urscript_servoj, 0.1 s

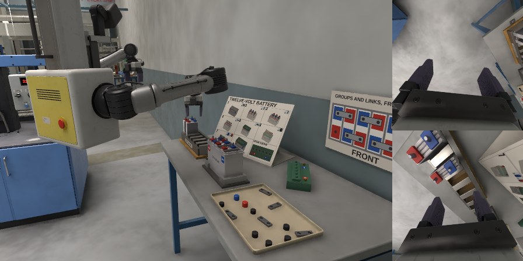R joints 100 36 -102 91 98 -85 27, 572 -183 190, 0 -1 -100, 45 -89 0, 62. L joints 100 39 -71 88 97 -115 52, 548 232 368, 0 0 -100, 0 -100 0, 94. Torso joints 280. Base. Camera -564 -929 477, 81 52 -27, 54 -84 -3
servoj([1.7527, 0.6199, -1.7747, 1.5892, 1.7178, -1.4789, 0.4747]) # right
rq_move(87) # right
servoj([1.7379, 0.6761, -1.2414, 1.5398, 1.6995, -2.0066, 0.9141]) # left
rq_move(0) # left
set_torso([0.280])
set_base([0.000, 0.000, 0.0000])

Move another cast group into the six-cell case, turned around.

servoj([1.7422, 0.5189, -1.7716, 1.4724, 1.7232, -1.4725, 0.1452]) # right
servoj([1.7380, 0.6761, -1.2407, 1.5402, 1.7004, -2.0063, 0.9149]) # left
set_base([0.000, 0.000, -0.0004])
